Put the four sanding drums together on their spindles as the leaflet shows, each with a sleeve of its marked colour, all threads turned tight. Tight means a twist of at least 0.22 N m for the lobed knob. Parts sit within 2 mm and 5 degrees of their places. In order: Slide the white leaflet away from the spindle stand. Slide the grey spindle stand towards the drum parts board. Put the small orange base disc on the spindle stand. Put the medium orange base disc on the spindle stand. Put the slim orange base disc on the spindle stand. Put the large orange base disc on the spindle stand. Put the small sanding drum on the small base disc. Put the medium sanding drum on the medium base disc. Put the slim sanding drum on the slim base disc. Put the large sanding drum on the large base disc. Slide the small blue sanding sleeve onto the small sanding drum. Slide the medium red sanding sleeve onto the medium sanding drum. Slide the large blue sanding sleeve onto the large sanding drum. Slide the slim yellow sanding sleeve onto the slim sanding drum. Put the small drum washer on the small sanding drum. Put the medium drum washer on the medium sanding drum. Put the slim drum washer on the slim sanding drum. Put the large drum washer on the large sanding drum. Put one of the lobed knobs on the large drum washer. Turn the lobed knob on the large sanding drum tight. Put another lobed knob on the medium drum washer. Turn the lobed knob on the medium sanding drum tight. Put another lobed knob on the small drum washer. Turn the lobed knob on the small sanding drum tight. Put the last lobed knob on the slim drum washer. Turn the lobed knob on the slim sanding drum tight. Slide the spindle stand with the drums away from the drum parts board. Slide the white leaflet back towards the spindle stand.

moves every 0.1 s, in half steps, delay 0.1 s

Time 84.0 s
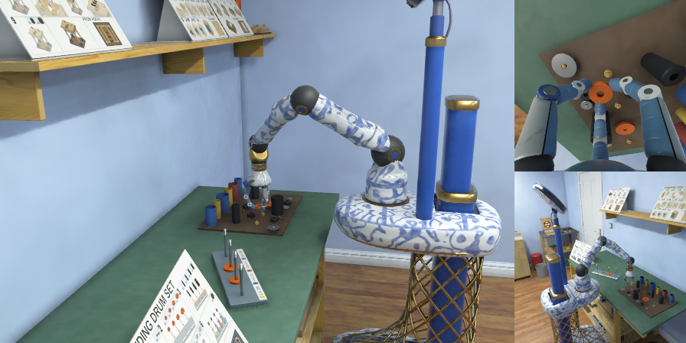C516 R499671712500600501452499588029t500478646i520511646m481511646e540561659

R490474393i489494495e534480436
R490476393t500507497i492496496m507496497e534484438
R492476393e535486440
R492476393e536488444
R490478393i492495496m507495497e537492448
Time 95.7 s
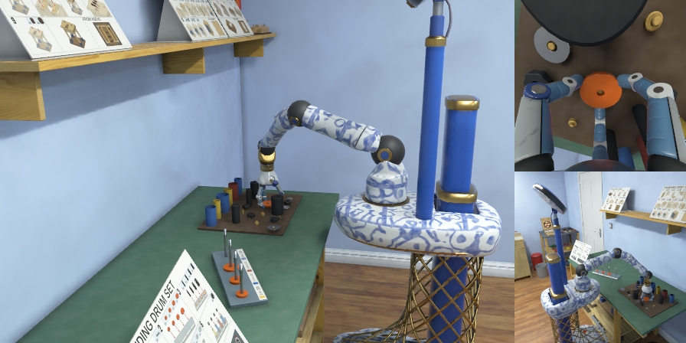C516 R507688766501600500401501517053t500465646i530517646m470517646e538580706

R500454500e503476487
R499446496e503474485
R495442481
R491442465
R481444439
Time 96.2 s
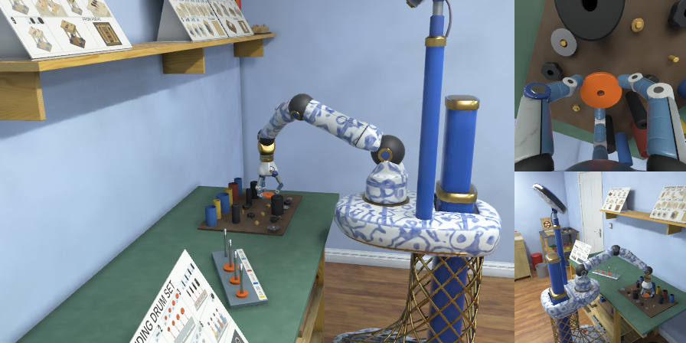C516 R507676765501600500401501517053t500466646i530517646m470517646e539573702

R476450419500496498500
R473458406500494498500
R472464402498494499500e503464429
R472470400498494499500
R471474398500492498500
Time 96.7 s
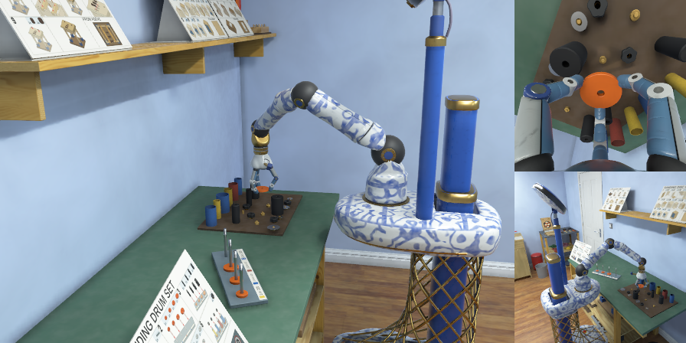C516 R500664744501600500401501513053t500466646i530517646m470517646e541560686

R471478398500492500500
R469480398498492500500
R469482398498492499500e510488440
R471484396500492498500
R471488396500492500500
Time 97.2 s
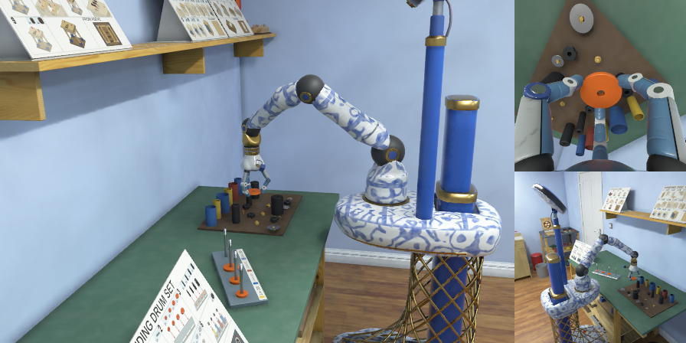C516 R492658717501600500400501506053t500466646i530517646m470517646e544554669

R471488398498492500500
R471490396498492500500
R471492396500492500500i489492496m511495497
R471492396500492500500e504508448
R469494396500492500500
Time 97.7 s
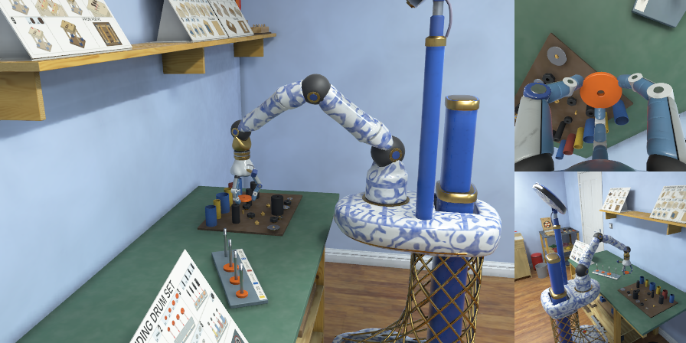C516 R484655689501600501400501499053t500466646i530517646m470517646e547553655

R469498396500494500500
R471500398498494500500
R471502398498494500500
R471506398498494500500
R474510410e493532463
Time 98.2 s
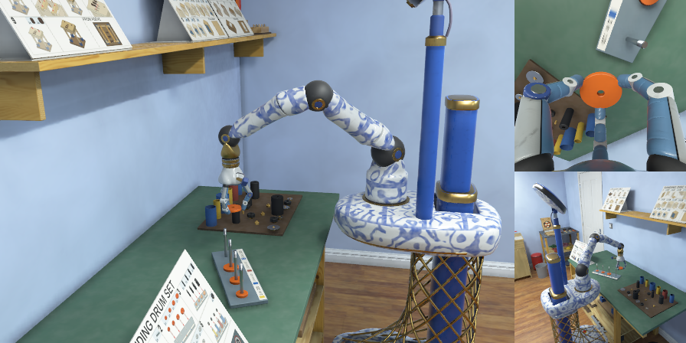C516 R476654662501600501400502493053t500466646i530517646m471517646e547557643

R478514425500498500500
R485518448
R490520469
R497512486
R499504496
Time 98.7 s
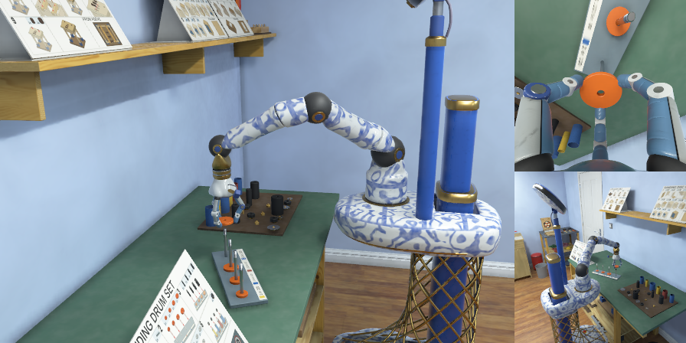C516 R471659644502600501400502491053t500466646i530517646m471517646e545564636

hold
hold
R500508500
R502518500
R502520501
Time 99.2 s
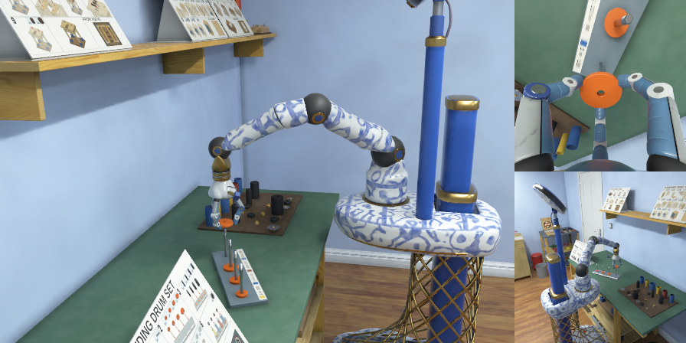C516 R470659643501600501400502491053t500466646i530517646m471517646e544565636

R500516502
R500514500
R500514500
R500516500
R500520500
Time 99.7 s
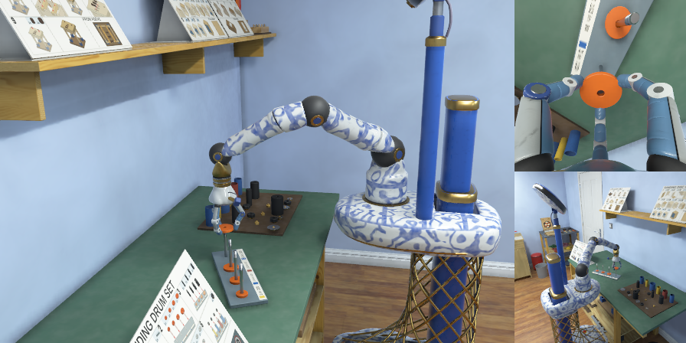C516 R471665643502600501400502491053t500466646i530517646m471517646e543567636

R500532500
R500544500
R500556500
R500560500
R500558502
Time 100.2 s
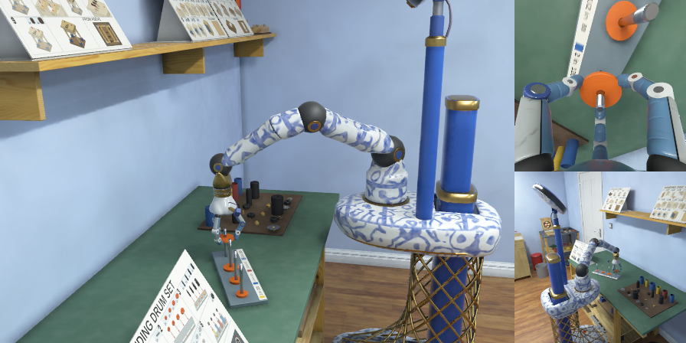C516 R471675643502600501400502491053t500465646i530517646m471517646e541572635

R500550502e488530495
R500538500
R500526500t500507498i491496497m507496498
R500514500t500502499i497498499m502499499
Rt500499500i501500500m499500500
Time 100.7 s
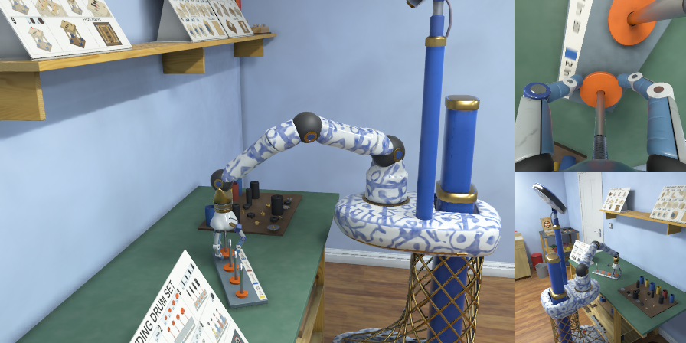C516 R471687644502600501400502491053t500465646i530517646m471517646e538579635

Rt500499500i501500500m499501500
Rt500498500i502501500m499501500
R502498500500498500500t500498500i502501500m498501500
Rt500494500i505503500m494503500
R500500500t500494500i506504500m493504500
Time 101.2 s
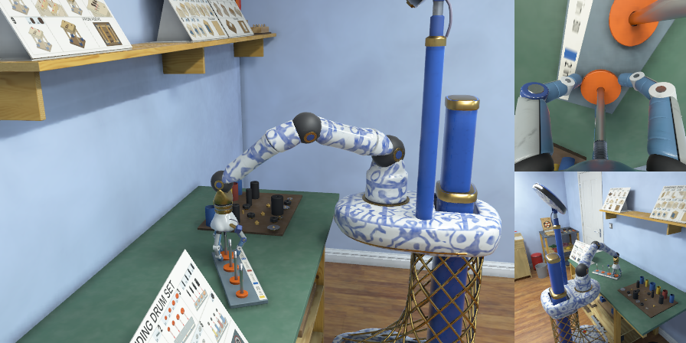C516 R471687644502600501400502490059t500462646i533518646m468518646e537579635

Rt500495501
Ri503502501
R500498500i502502501m498501501
R500486500t500499500m499501501
R500470500
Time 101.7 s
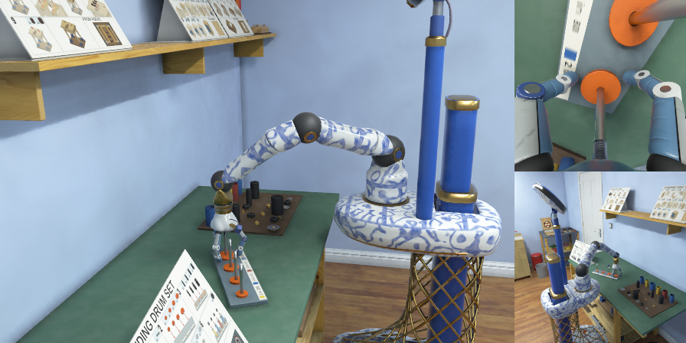C516 R471687644502600501400502490072t500456647i539522646m462522646e537579635

R500454502
R500446502t500502500i498499500m502499500
R500442500t500508500i493496500m506496500
R500440500t500512500i489494500m510494500
R501438506t500505499i493496499m507496499
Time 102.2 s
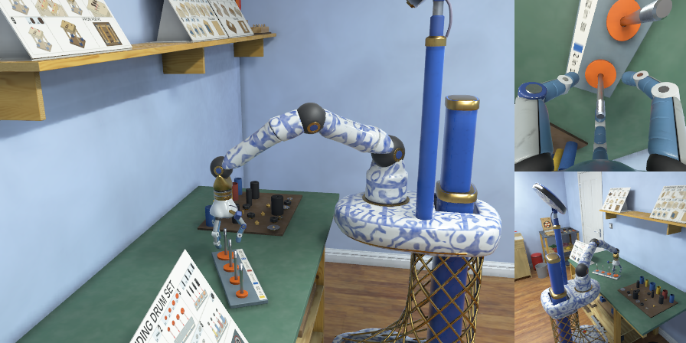C516 R471674643501600501400501490065t500460647i535520647m465520647e541572635

R501436514t500501500i499499500m501500500e515470504
R503438536t500503500i497498500m503499500e512470514
R503444561t500511497i487493496m513493496e507468529
R503456588t500501500i499500500m501499500e502472541
R505468604t500499501i501501501m499500501e497478546
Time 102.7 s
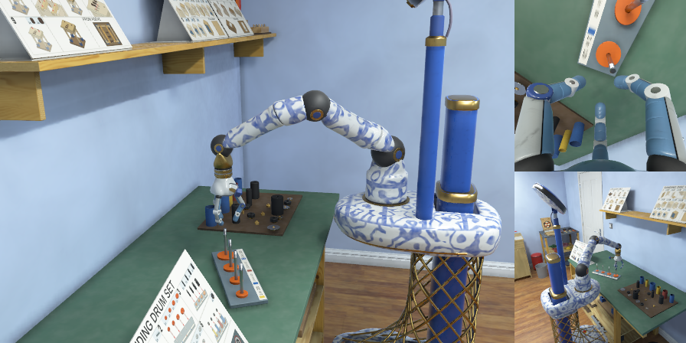C516 R471658653501600501400501490041t500471645i524514645m476514645e544563639

R506478610e491484549
R505486612e488490552
R505494612e486498553
R505500612e485504555
R507506612500500500500e483508556
